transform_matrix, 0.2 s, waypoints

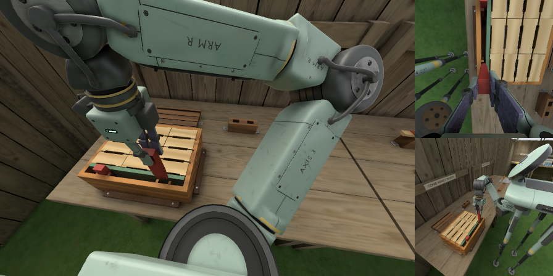R 396 169 254, 1 0 -100, 100 0 1, 19. Base. Head 8 49. Camera 233 11 519, 65 9 -75, 14 -99 0
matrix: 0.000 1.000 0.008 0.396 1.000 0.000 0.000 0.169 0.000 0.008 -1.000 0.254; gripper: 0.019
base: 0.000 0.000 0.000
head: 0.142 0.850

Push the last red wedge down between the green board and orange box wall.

matrix: 0.000 1.000 0.008 0.396 1.000 0.000 0.001 0.169 0.001 0.008 -1.000 0.239; gripper: 0.009
